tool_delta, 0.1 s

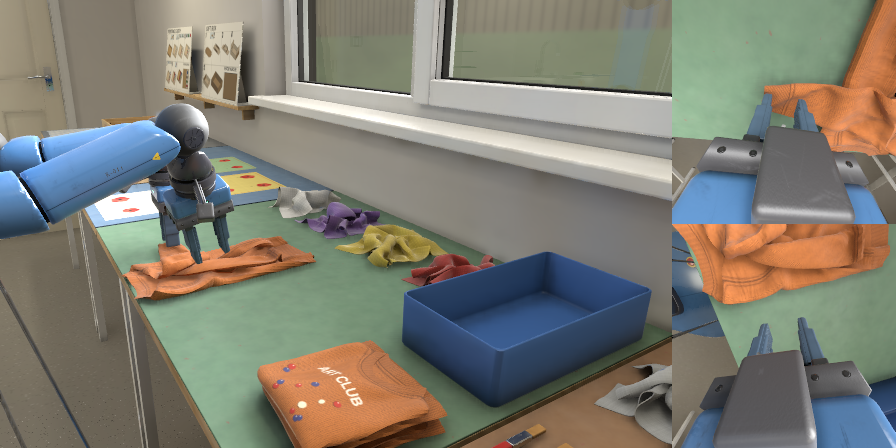R -214 328 849, 4 95 31, 84 -20 51, 39. L -360 398 1096, 0 100 1, 46 1 -89, 34. Base. Camera 1209, 0 32 95, 100 0 0

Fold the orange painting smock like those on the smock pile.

R500500500 L500500501 B500500500
